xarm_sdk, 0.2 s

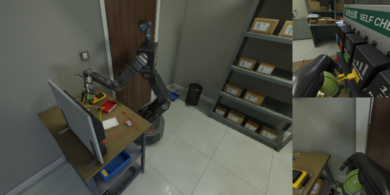R 323 95 121, 38 59 -71, 85 -53 0, 19, tips 15 23 124, 15 71 125, 6 43 74, -10 41 66, -21 39 59. L 365 676 252, 31 54 -78, 86 -51 -1, 15, tips 15 -26 125, 15 -68 125, 6 -44 74, -10 -40 66, -21 -39 60. Base. Camera -226 1385 909, 14 -79 -60, -98 -20 3
right.set_servo_cartesian([322.6, 94.9, 120.8, 179.7, -44.6, 58.1])
right.set_gripper_position(166)
right.move_thumb(14.9, 23.4, 124.0)
right.move_index(15.1, 71.0, 125.3)
right.move_middle(6.0, 43.2, 74.1)
right.move_ring(-9.8, 40.5, 65.7)
right.move_little(-21.3, 38.7, 59.4)
left.set_servo_cartesian([364.7, 676.4, 251.9, -179.4, -38.7, 59.2])
left.set_gripper_position(132)
left.move_thumb(15.1, -25.9, 124.7)
left.move_index(15.4, -68.0, 125.3)
left.move_middle(6.5, -43.6, 74.1)
left.move_ring(-9.9, -40.4, 66.0)
left.move_little(-21.4, -38.9, 59.6)
base.move(0.0, 0.0, 0.0)

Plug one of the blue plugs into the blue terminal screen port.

right.set_servo_cartesian([322.8, 95.1, 120.7, 179.7, -44.5, 58.0])
right.set_gripper_position(163)
right.move_thumb(15.0, 23.5, 123.8)
right.move_index(14.7, 70.8, 124.9)
right.move_middle(5.9, 43.5, 74.5)
right.move_ring(-9.9, 40.5, 65.7)
right.move_little(-20.6, 38.9, 58.7)
left.set_servo_cartesian([369.1, 638.5, 245.5, -179.4, -38.6, 52.2])
left.set_gripper_position(134)
left.move_thumb(15.0, -26.0, 124.7)
left.move_index(15.7, -67.8, 125.1)
left.move_middle(6.4, -43.7, 74.4)
left.move_ring(-10.0, -40.5, 66.0)
left.move_little(-20.7, -39.3, 59.5)
base.move(0.1, 0.1, 0.0)
